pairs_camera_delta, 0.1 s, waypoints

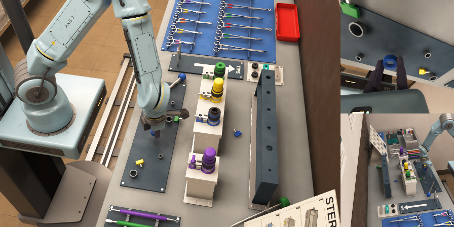R -44 65 1076, 1 60 80, 38 73 -56, 29. Base. Camera 917, 0 -63 -77

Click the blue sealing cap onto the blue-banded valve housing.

position x=+6 y=-15 z=-20 rotation rx=+2.1 ry=-1.1 rz=-2.7 grip=-29 | base forward=+0 left=+1 turn_left=+0.0
